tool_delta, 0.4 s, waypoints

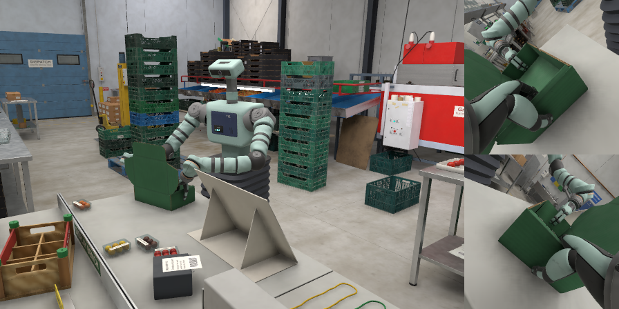R -432 638 1763, 16 98 -13, 74 -21 -63, 6, tips 12 31 103, 18 49 104, 3 50 104. L -235 613 1620, 5 100 -4, 81 -6 -58, 19, tips 13 -27 103, 18 -59 105, 3 -59 104. Base. Camera 655, 0 24 97, 100 -1 0

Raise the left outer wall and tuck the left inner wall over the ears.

R500500501500500500494t501508497i500496499m500497499 L500503500482500500481t502483495i499513497m500507499 B500500500
